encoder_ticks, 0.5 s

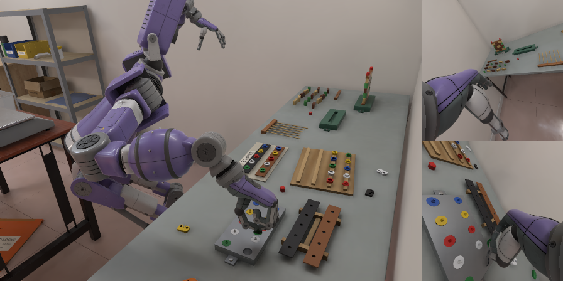R joints 150 117 -104 100 67 -61 -5, 350 -656 50, -7 -29 -96, 97 -24 0, 0, tips 18 38 106, 19 52 108, 7 44 69, -10 41 61. L joints 52 100 31 118 103 -94 33, 391 349 309, 0 0 -100, -100 0 0, 96, tips 15 12 123, 21 -106 124, 4 -106 125, -13 -107 122. Torso joints 266. Camera 202 -1178 541, 9 90 -43, 99 -13 -6
3752,3376,862,3190,2806,1358,1996,0,18,38,106,19,52,108,7,44,69,-10,41,61,2643,3189,2401,3392,3221,978,2425,96,15,12,123,21,-106,124,4,-106,125,-13,-107,122,266

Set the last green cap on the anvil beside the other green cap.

3735,3408,875,3144,2839,1386,1908,0,18,41,105,20,50,107,7,44,69,-10,41,61,2642,3189,2401,3391,3221,979,2424,96,15,12,123,21,-106,124,4,-106,125,-13,-107,122,266
